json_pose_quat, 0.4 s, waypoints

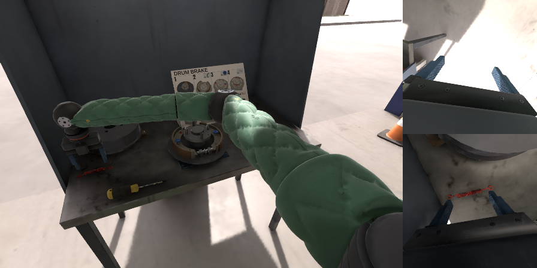R 808 73 873, 0 0 -100, -9 -100 0, 84. L 541 537 1096, 0 0 -100, 0 100 0, 110. Base. Head -29 36. Camera 139 -35 1401, 71 -39 -59, -48 -88 1
{"right": {"position": [0.808, 0.073, 0.873], "rotation": [0.001, 0.999, -0.046, -0.001], "gripper": 0.084}, "left": {"position": [0.541, 0.537, 1.096], "rotation": [0.001, 0.000, -1.000, 0.000], "gripper": 0.110}, "base": [0.000, 0.000, 0.000], "head": [-0.501, 0.624]}

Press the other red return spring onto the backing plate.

{"right": {"position": [0.808, 0.074, 0.865], "rotation": [-0.001, 0.999, -0.045, 0.001]}, "left": {"position": [0.541, 0.537, 1.097]}, "base": [0.000, 0.000, 0.001], "head": [-0.499, 0.625]}
